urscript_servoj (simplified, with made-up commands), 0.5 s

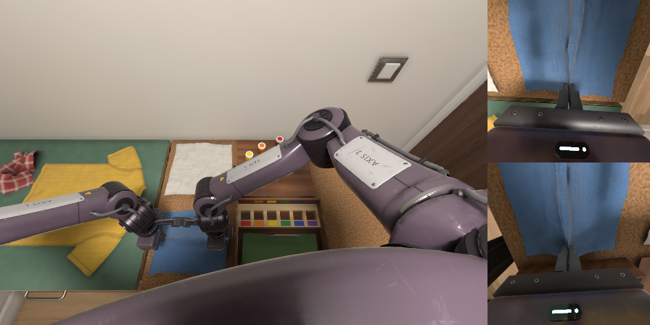R joints 67 4 -119 85 -57 -21 95, 324 17 41, 0 0 -100, 97 -25 0, 3. L joints 66 43 -115 95 -50 -20 34, 374 206 41, 0 0 -100, -97 25 0, 2. Torso joints 882. Base. Camera 125 -14 799, 53 -13 -84, -23 -97 0
right: servoj([1.1650, 0.0753, -2.0847, 1.4813, -0.9906, -0.3597, 1.6596])
right: rq_move(249)
left: servoj([1.1586, 0.7491, -2.0068, 1.6579, -0.8642, -0.3556, 0.5903])
left: rq_move(250)
set_torso([0.882])
set_base([0.000, 0.000, 0.0000])

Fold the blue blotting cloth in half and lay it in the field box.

right: servoj([1.2683, 0.1244, -1.9923, 1.6580, -1.1363, -0.3396, 1.7775])
right: rq_move(243)
left: servoj([1.2846, 0.8320, -1.9766, 1.8406, -1.0143, -0.3458, 0.7015])
left: rq_move(248)
set_base([0.000, 0.000, 0.0004])
